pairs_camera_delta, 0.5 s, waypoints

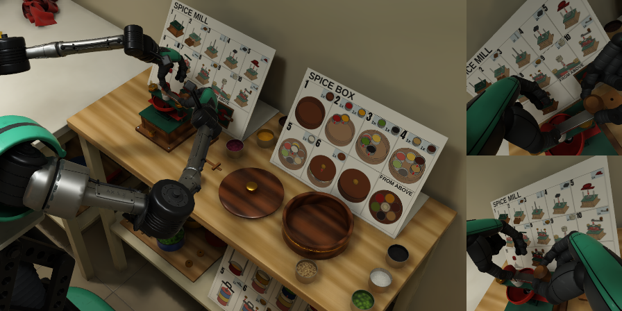R -132 -164 1608, -66 -10 74, 66 -54 52, 11, tips 16 29 124, 16 64 125, 7 45 63, -10 43 56, -22 42 51. L -177 -214 1653, 0 68 73, -66 55 -51, 42, tips 19 -18 124, 24 -75 125, 7 -75 125, -10 -40 66, -22 -39 60. Base. Camera 1231, 0 -69 -72

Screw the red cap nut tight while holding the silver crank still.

R: position x=+1 y=+0 z=+0 rotation rx=-0.1 ry=+0.0 rz=+0.0 grip=-11 thumb thumb_x=-1 thumb_y=+11 thumb_z=-3 index index_x=+1 index_y=-11 index_z=-3 middle middle_x=+0 middle_y=+0 middle_z=+0 ring ring_x=+0 ring_y=+0 ring_z=+0 little little_x=+0 little_y=+0 little_z=+0 | L: position x=-10 y=-4 z=+4 rotation rx=+0.1 ry=-0.1 rz=+0.1 grip=-13 thumb thumb_x=-10 thumb_y=-3 thumb_z=+0 index index_x=+0 index_y=+0 index_z=+0 ring ring_x=+0 ring_y=+0 ring_z=+0 little little_x=+0 little_y=+0 little_z=+0 | base forward=+0 left=+0 turn_left=+0.0
